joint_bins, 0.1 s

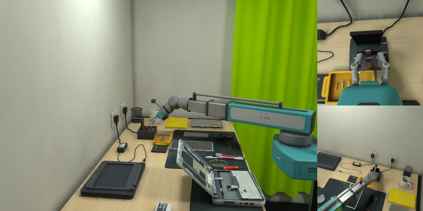R joints 28 96 101 28 -48 -39, 796 -316 91, 75 0 -66, 0 -100 0, 34. Torso joints 469. Camera 519 1437 602, 13 -97 -22, -99 -13 0

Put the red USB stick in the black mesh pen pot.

127 131 131 122 124 132 123 128
